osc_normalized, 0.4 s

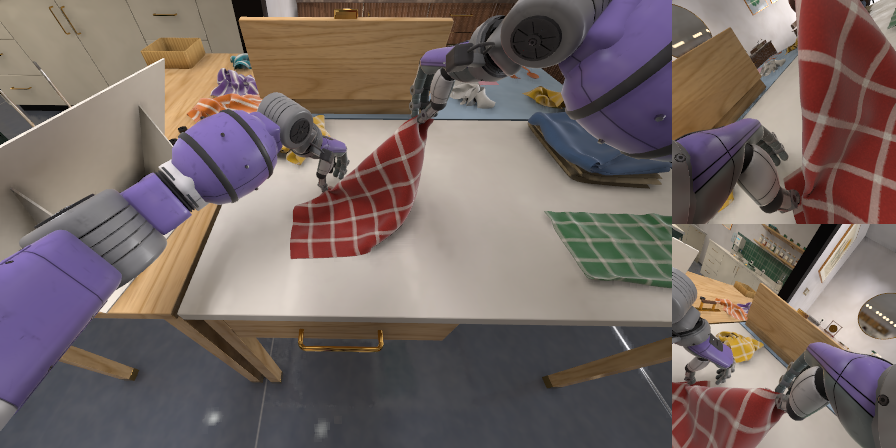R 612 -149 1027, 20 5 -98, 94 25 21, 0, tips 16 44 122, 22 57 125, 4 54 124, -12 52 122. L 658 8 842, 1 -1 -100, -82 57 -1, 44, tips 15 -17 124, 20 -76 125, 4 -77 125, -13 -77 122. Base. Head 0 50. Camera 180 0 1250, 64 0 -77, 0 -100 0

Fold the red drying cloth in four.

[0.000, 0.000, 0.000, 0.000, 0.000, 0.000, 1.00, 0.000, 0.000, 0.000, 0.000, 0.000, 0.000, 0.000, 0.000, 0.000, 0.000, 0.000, 0.000, 0.000, -0.001, -0.019, 0.000, 0.000, 0.000, 0.08, 0.000, 0.000, 0.000, 0.007, 0.000, 0.000, 0.000, 0.000, 0.000, 0.000, 0.000, 0.000, 0.000, 0.000, 0.000, 0.000, 0.000]
